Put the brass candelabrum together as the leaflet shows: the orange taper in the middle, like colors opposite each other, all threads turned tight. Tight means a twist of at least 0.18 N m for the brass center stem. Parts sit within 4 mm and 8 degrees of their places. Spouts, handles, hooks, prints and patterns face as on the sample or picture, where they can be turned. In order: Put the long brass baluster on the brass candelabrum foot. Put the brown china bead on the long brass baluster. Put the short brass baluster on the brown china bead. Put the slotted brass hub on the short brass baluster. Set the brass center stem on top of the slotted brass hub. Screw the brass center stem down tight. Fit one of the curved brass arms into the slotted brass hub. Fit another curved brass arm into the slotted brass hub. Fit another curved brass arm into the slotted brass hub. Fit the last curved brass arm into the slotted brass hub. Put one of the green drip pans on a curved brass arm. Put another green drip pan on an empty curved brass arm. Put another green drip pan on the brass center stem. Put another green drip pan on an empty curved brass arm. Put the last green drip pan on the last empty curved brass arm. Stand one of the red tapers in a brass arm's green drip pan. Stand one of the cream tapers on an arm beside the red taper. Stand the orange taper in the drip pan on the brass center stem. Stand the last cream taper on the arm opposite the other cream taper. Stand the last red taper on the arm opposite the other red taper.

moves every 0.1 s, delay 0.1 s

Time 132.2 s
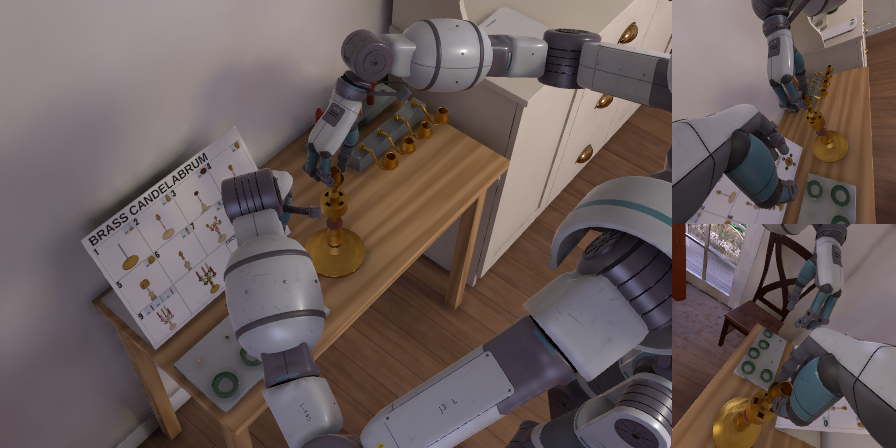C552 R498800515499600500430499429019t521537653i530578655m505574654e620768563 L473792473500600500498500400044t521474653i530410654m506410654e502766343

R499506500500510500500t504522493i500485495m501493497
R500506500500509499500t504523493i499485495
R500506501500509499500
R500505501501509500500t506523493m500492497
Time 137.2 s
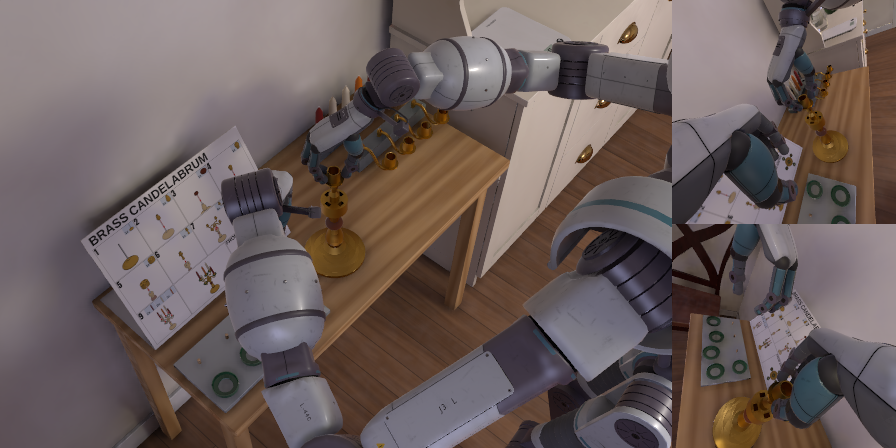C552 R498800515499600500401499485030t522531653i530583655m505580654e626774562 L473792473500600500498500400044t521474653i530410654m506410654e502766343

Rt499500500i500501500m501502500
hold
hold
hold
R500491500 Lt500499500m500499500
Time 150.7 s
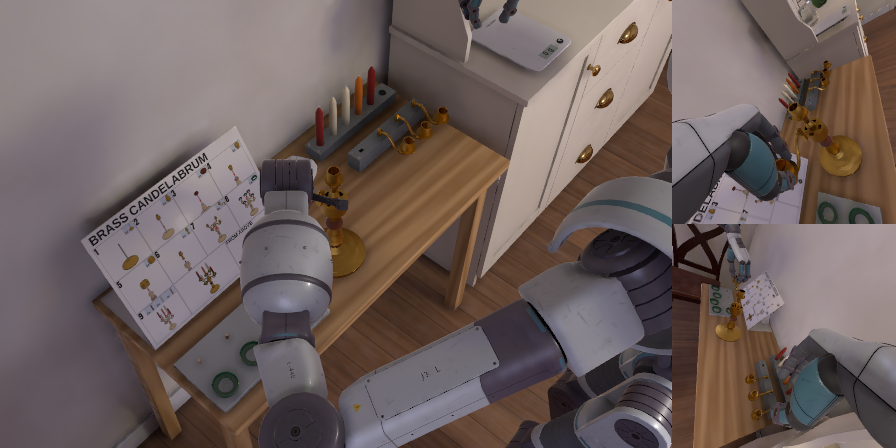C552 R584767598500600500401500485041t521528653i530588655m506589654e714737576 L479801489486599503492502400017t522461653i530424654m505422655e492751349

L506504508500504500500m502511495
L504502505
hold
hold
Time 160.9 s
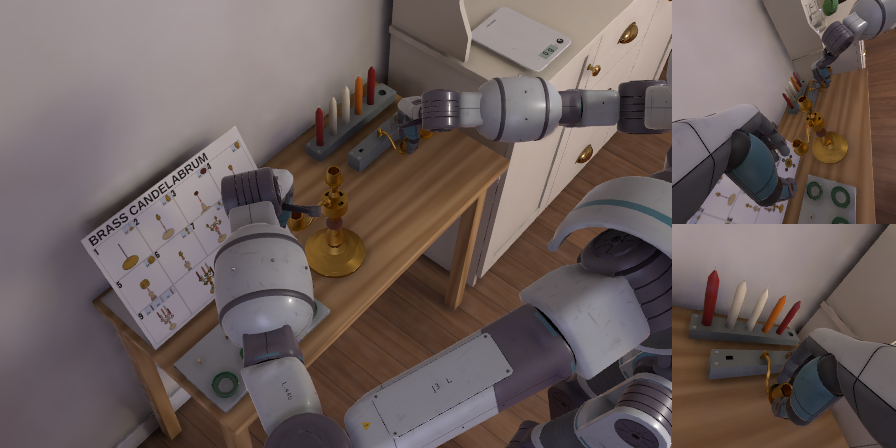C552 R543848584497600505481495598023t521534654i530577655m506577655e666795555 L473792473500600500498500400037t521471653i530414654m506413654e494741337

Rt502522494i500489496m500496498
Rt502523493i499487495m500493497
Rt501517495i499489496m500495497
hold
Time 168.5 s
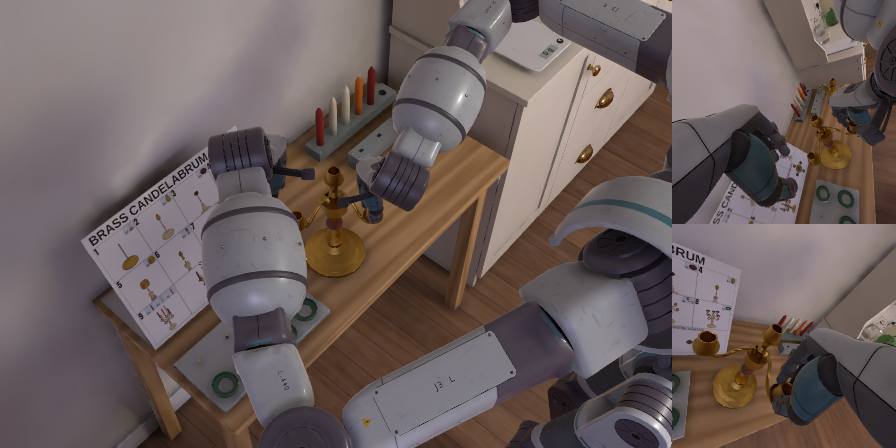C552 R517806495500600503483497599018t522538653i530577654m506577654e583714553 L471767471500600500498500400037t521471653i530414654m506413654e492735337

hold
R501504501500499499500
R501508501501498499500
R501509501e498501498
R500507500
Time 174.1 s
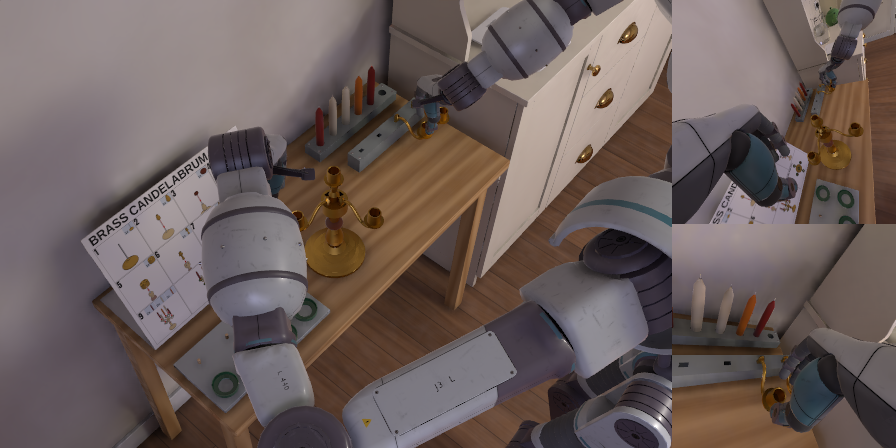C552 R555843596496600504481495598042t522527653i529589654m505590654e655725587 L471767471500600500498500400037t521471653i530414654m506413654e493734337

R499512500
hold
R501502499501501500500
hold
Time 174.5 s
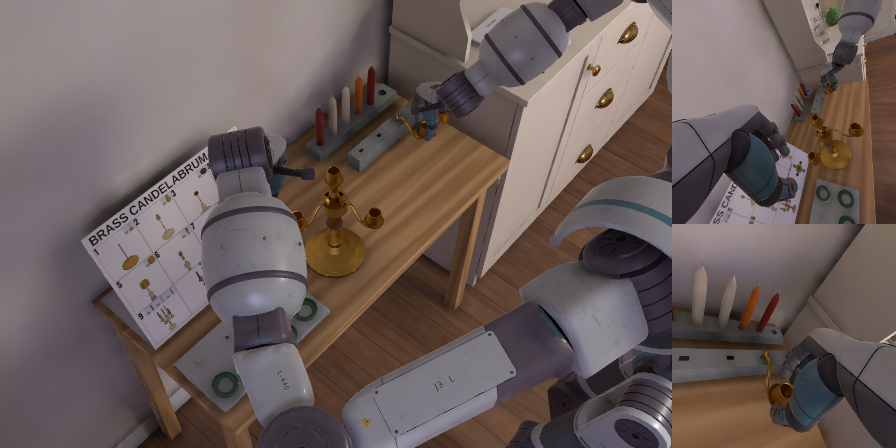C552 R554848596496600505481495598042t522527653i529589654m505590654e652727586 L471767471500600500498500400037t521471653i530414654m506413654e492734337

R500500500500500500500
Rt500501500i500499500m500499500
R500500500t500505500i500496500m500496500
hold
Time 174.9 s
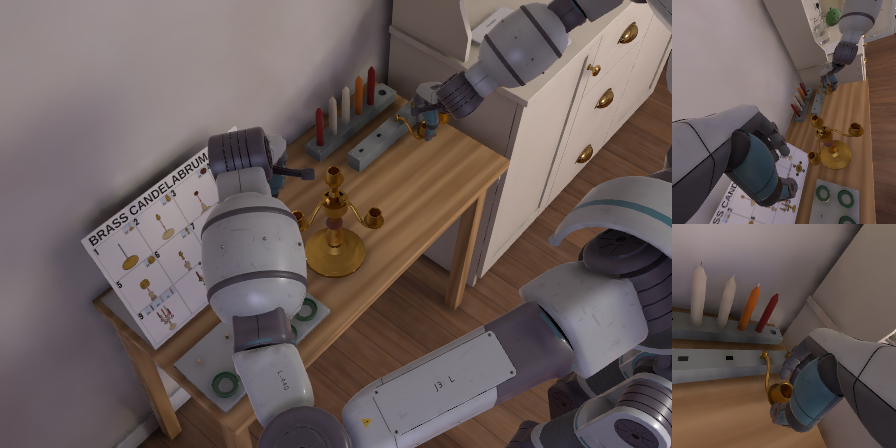C552 R554848596496600505481494598041t522528653i529589654m505589654e652728586 L471767471500600500498500400037t521471653i530414654m506413654e492734337

Ri500496500m500496500
Rt500503500i500496500m500496500
Ri500496500m500496500
Rt499503500i500496500m500496500
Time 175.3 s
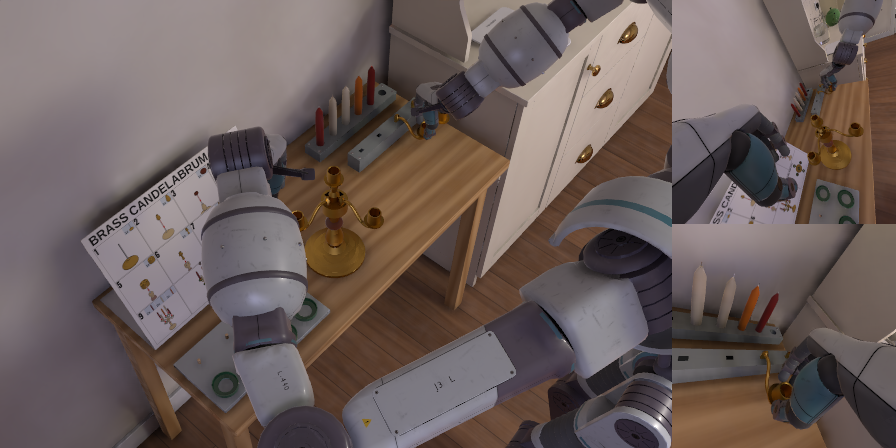C552 R554848596496600505481494598030t522533653i529583654m505584654e652728586 L471767471500600500498500400037t521471653i530414654m506413654e493734337

Rt499503500i500496500m500496500
Rt500503500i500496500m500496500
Rt500503500i500496500m500496500
Rt500498500i500501500m500496500
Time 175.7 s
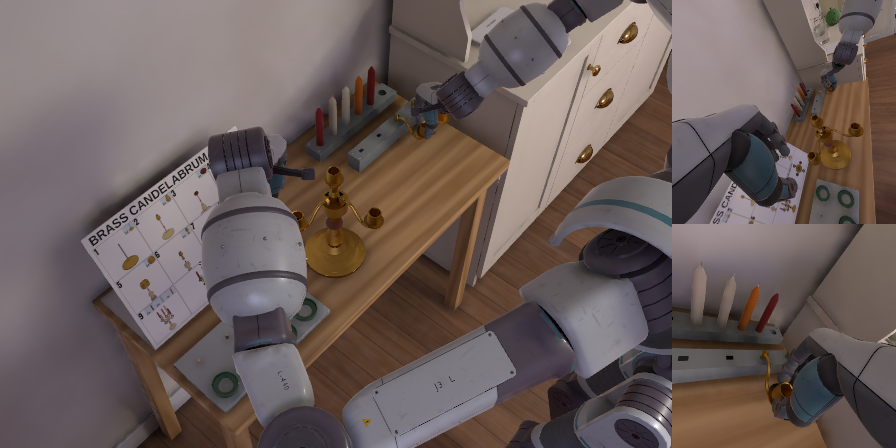C552 R554848596496600505481494598023t521535653i529579655m505579654e652728586 L471767471500600500498500400037t521471653i530414654m506413654e493735337

Rm500496500
Rm500495500
Rt501509498i500494499m500499499
Rt501516496i500490497m501498498
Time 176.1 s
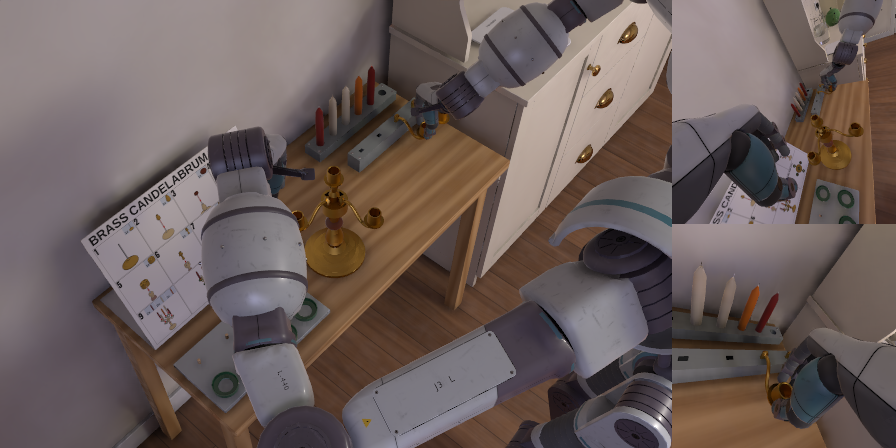C552 R554848596496600505481494598024t521533653i529580654m505575654e652728586 L471767471500600500498500400037t521471653i530414654m506413654e492735337

Rt501513497i500492498
Rt501513497i500491497m500496498
Rt502515496i500490497
Rt502516496i500489497m500495498
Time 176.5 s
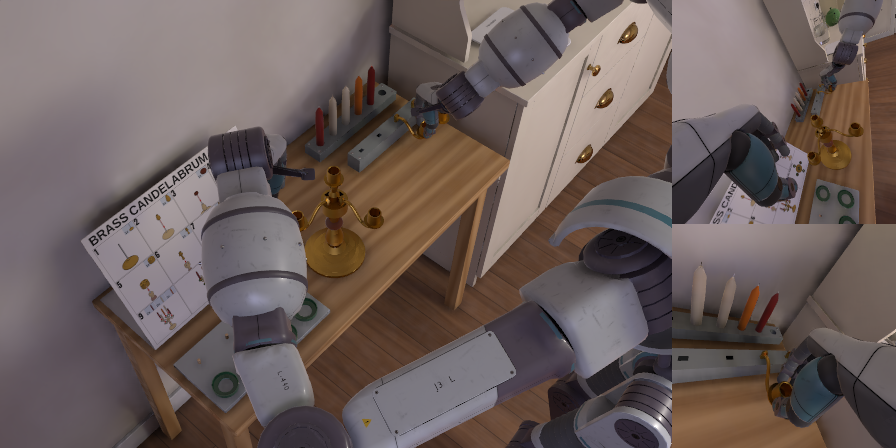C552 R554848596496600505481494598020t521537653i530578654m505575653e652728586 L471767471500600500498500400037t521471653i530414654m506413654e492735337

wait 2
R499495503497500498500
R497489505494500497500
R497483504t502517495i499488496
R499482501t502520494i499486495m501495498e503487502
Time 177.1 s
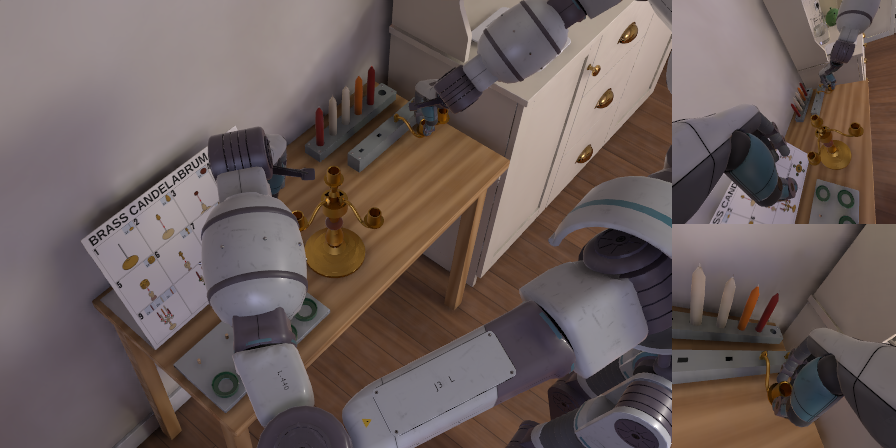C552 R554847597498600502481497598019t522537653i530578654m506575653e653726587 L471767471500600500498500400037t521471653i530414654m506413654e493734337

R501480499t502517495i499488496
R499477499500498499500t502519494i499486495
R495470497500492499500t502522493i499485495m500494498
R490463495500485499500t502523493i500484495m500493498e511476502
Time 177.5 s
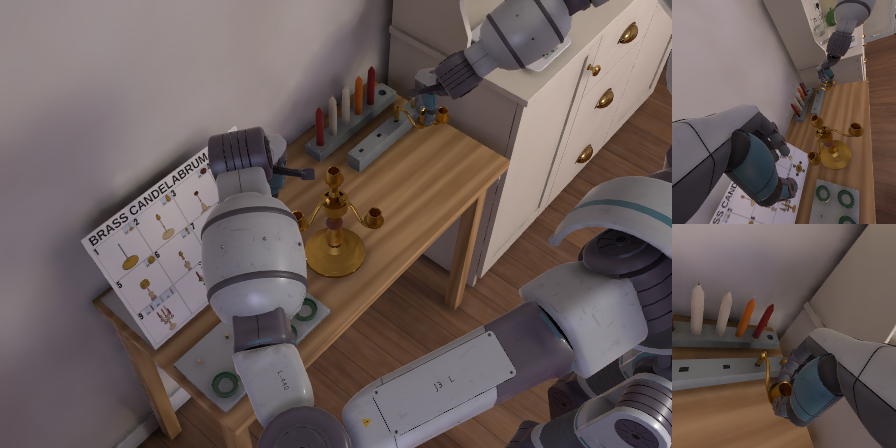C552 R554838597499600500480500598019t522537653i530578654m506575653e655721588 L471767471500600500498500400037t521471653i530414654m506413654e492735337

R483461491500477499500e510472501
R477463487500471499500t503523493e507474501
R474468486500470499500e503477500
R472472486500470499500e503487500
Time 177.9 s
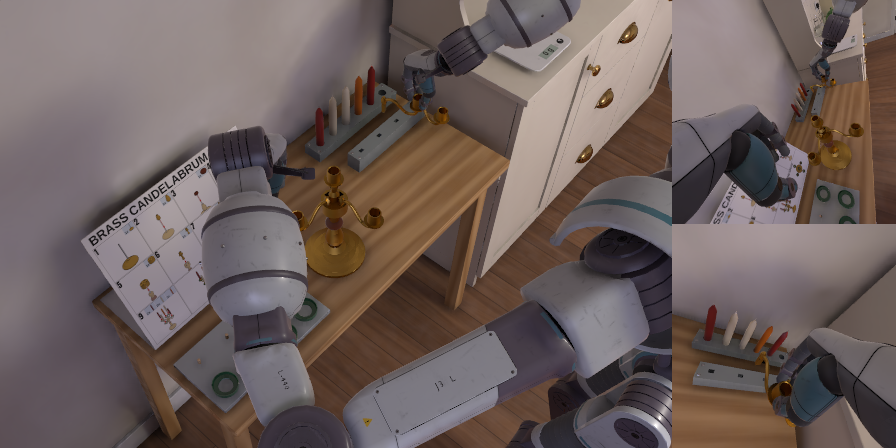C552 R547821593501600501450499587018t521538653i531578654m506575654e659710588 L471767471500600500498500400037t521471653i530414654m506413654e493734337

R469473487500469500500e502493500
R470479487500469500500e494491499
R469481487500469501500e486484498
R469481487500470501500e480478496
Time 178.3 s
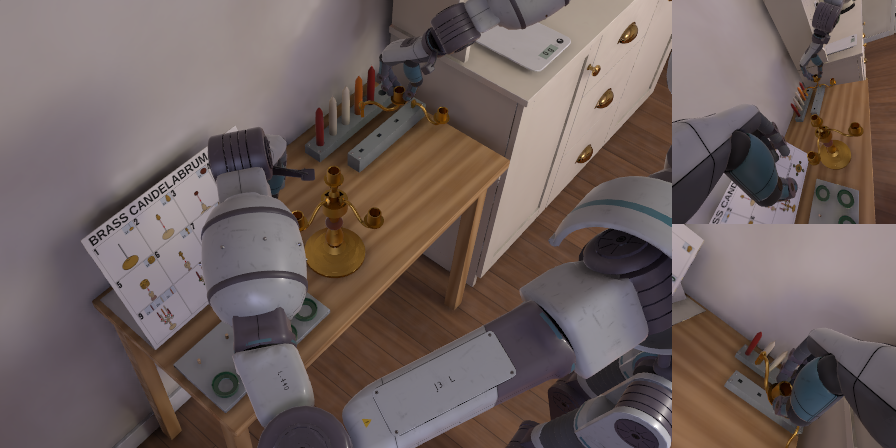C552 R534810587502600503416500555018t521538653i531578654m506575654e658705588 L471767471500600500498500400037t521471653i530414654m506413654e493735337

R471486486500472500500e476479495
R472486488501473500500e474480493
R474488490501475501500e476485493
R476490491500478501500e482499496
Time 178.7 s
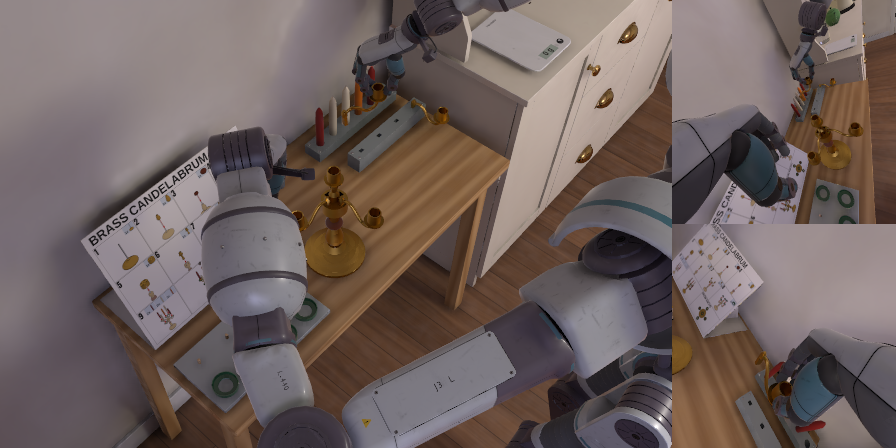C552 R522803582501600505401500514018t521538653i531578654m506575654e647695586 L471767471500600500498500400037t521471653i530414654m506413654e492735337

R478493490500479501500e490521501
R477492489500477501500e495541503
R474490489500475501500e492551501
R472491487500473501500e482549497
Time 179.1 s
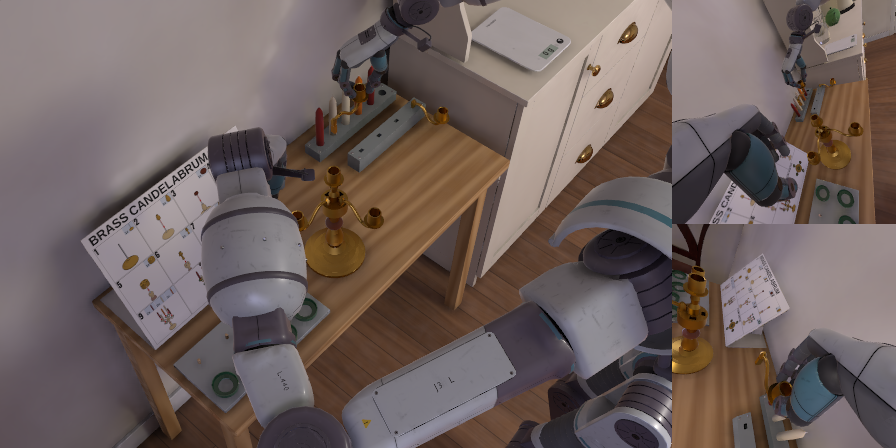C552 R511799577498600506402500480018t521538653i531578654m506575654e642702585 L471767471500600500498500400037t521471653i530414654m506413654e493735337

R471494485501471501500e470538492
R468492484501470502500e461526487
R467490483501469502500e454518482
R469494481501469501500t504522493i498483494e449516477
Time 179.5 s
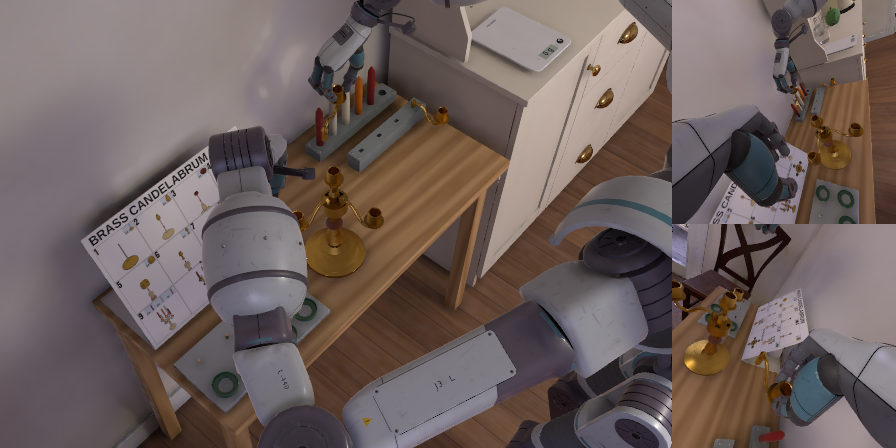C552 R498795572494600506419499441018t521538653i531578654m506575654e630719582 L471767471500600500498500400037t521471653i530414654m506413654e492734337

R468495480501470501500e445513473
R467494479501470502500e442508467
R468497476501469501500e438505460
R470497472502469501500e437502454
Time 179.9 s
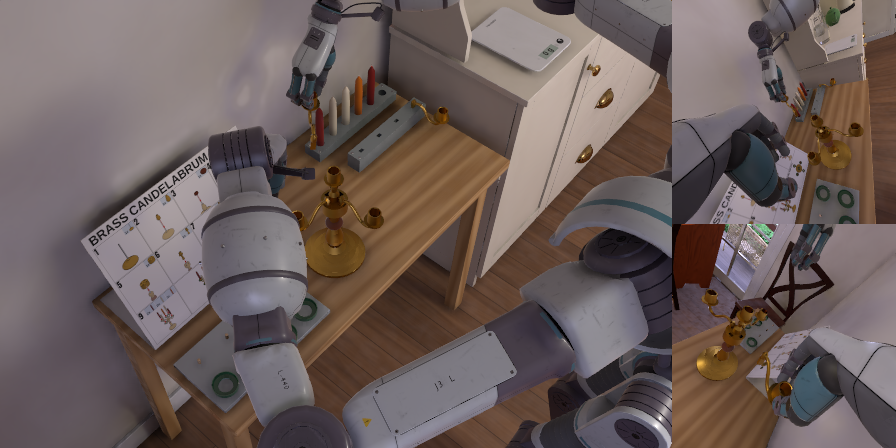C552 R486793564490599503449498414018t522538653i529578654m506575654e606725570 L471767471500600500498500400037t521471653i530414654m506413654e492735337

R473500466502470501500e439501448
R481503463501471501500e449501450
R494509461501474501500e468504465
R505515466501480501500e489507486
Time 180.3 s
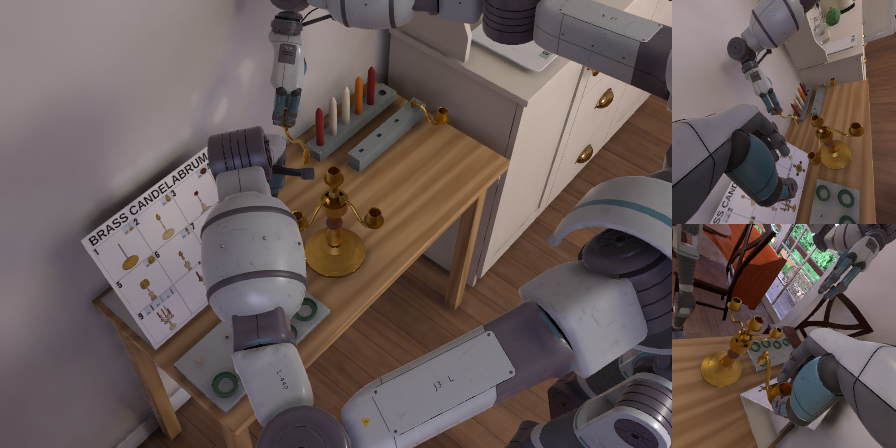C552 R472792548487599497499497400018t522538653i529578654m506574654e581726550 L471767471500600500498500400037t521471653i530414654m506413654e492734337

R512512478501490500500e506505505
R512509489
R507505497
hold
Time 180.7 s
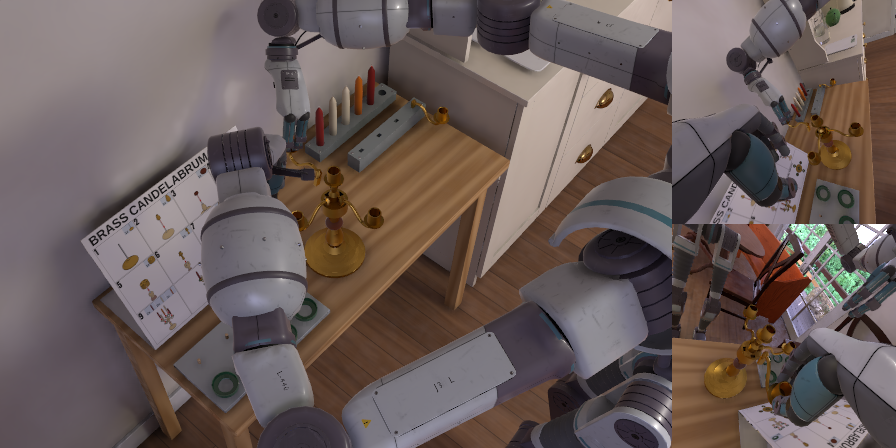C552 R476798537487599496517498402018t522538653i529578654m506574654e581729549 L471767471500600500498500400037t521471653i530414654m506413654e493734337

hold
Rt502523493i500483494m501494497
hold
hold
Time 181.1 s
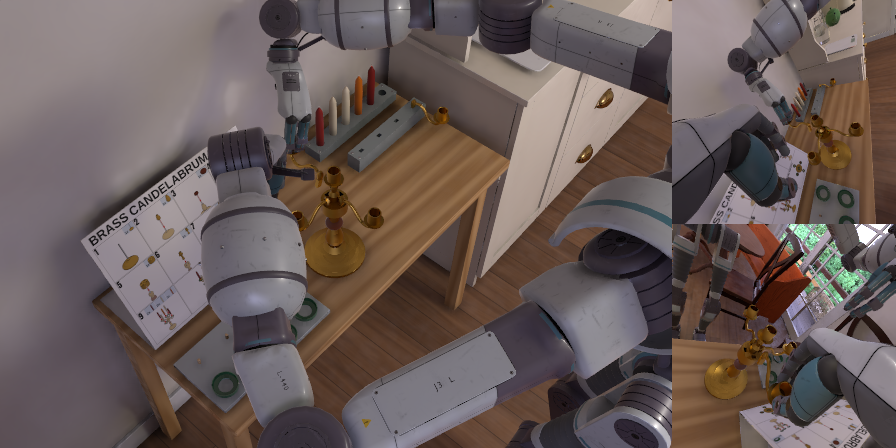C552 R476798537487599496517498401018t522538653i529578654m506574654e581729549 L471767471500600500498500400037t521471653i530414654m506413654e493734337

R501499502
hold
hold
hold
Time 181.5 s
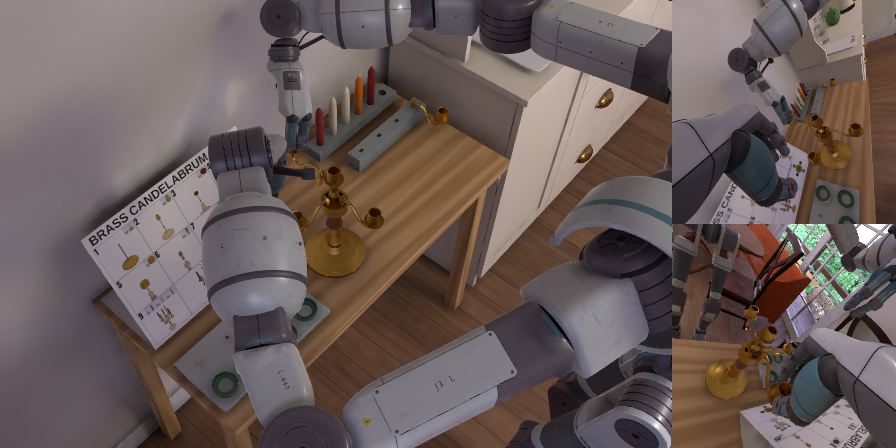C552 R476798537487599496517498401019t522538653i530578654m506575654e582729550 L471767471500600500498500400037t521471653i530414654m506413654e493734337

R503503495500500498500
R507505492500500497500
R508506491500500497500
R507504494
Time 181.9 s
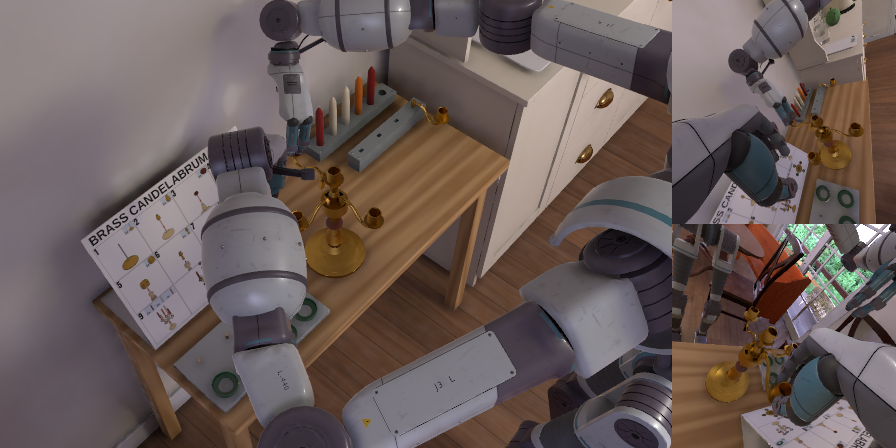C552 R478800535490599496517498401019t522538653i530578654m506575654e582730550 L471767471500600500498500400037t521471653i530414654m506413654e493734337

R504503497
R501501499
hold
hold
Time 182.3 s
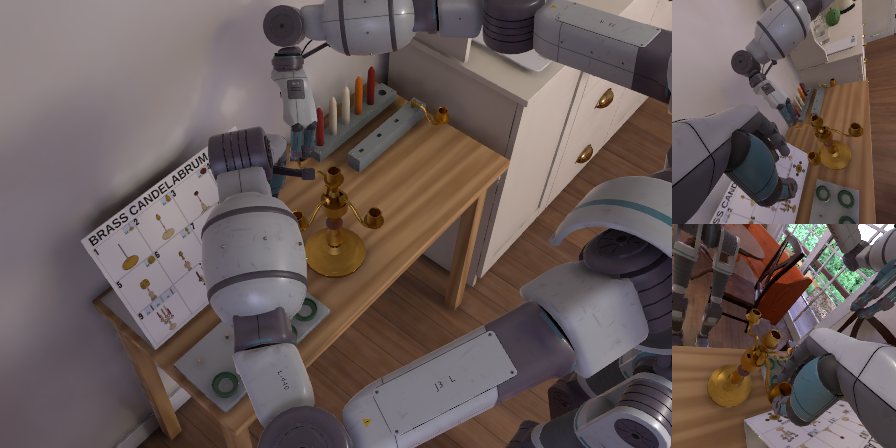C552 R480801534491600496517498401019t522538653i530578654m506575654e583731551 L471767471500600500498500400037t521471653i530414654m506413654e493734337

hold
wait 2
R500500499
hold
hold
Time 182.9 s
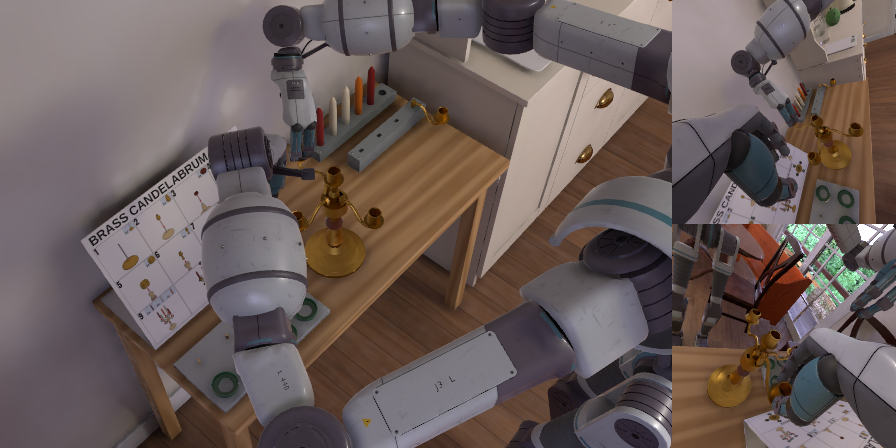C552 R480801534491600496517498401019t522538653i530578654m506575654e583731551 L471767471500600500498500400037t521471653i530414654m506413654e493734337

hold
R500500500t501523493m500495498
R501502501500501499500
R501503501
R501503501
